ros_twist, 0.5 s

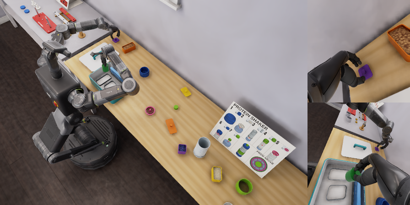R 368 -5 187, -15 -4 -99, 37 92 -10, 9, tips 16 33 124, 25 56 126, 6 59 126, -10 43 56, -22 42 51. L 693 311 48, 0 0 -100, -100 0 0, 40, tips 15 -19 124, 24 -74 125, 7 -74 125, -10 -40 66, -22 -39 59. Base. Camera -151 -1075 1435, 37 39 -84, 72 -69 0

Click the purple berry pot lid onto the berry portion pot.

right_twist: {linear: {x: 0.000, y: 0.000, z: 0.000}, angular: {x: 0.00, y: 0.00, z: 0.00}}
right_gripper: {position: 0.000}
right_thumb: {thumb_x: 0.000, thumb_y: 0.000, thumb_z: 0.000}
right_index: {index_x: 0.000, index_y: 0.000, index_z: 0.000}
right_middle: {middle_x: 0.000, middle_y: 0.000, middle_z: 0.000}
right_ring: {ring_x: 0.000, ring_y: 0.000, ring_z: 0.000}
right_little: {little_x: 0.000, little_y: 0.000, little_z: 0.000}
left_twist: {linear: {x: -0.001, y: 0.000, z: -0.039}, angular: {x: 0.01, y: 0.00, z: 0.00}}
left_gripper: {position: 0.021}
left_thumb: {thumb_x: 0.000, thumb_y: -0.013, thumb_z: 0.000}
left_index: {index_x: 0.000, index_y: 0.017, index_z: 0.000}
left_middle: {middle_x: 0.000, middle_y: 0.016, middle_z: 0.000}
left_ring: {ring_x: 0.000, ring_y: 0.000, ring_z: 0.000}
left_little: {little_x: 0.000, little_y: 0.000, little_z: 0.000}
cmd_vel: {linear: {x: 0.000, y: 0.000}, angular: {z: 0.000}}
